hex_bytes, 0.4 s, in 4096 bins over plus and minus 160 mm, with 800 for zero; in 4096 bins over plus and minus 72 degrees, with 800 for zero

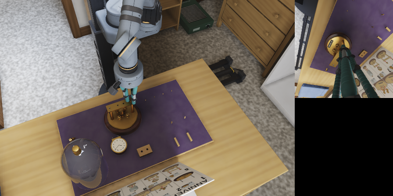R -61 831 535, 0 100 0, 99 0 12, 17. Base. Camera 975, 0 84 54, 100 0 0

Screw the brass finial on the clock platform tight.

8008008008018009CFFFF800800800
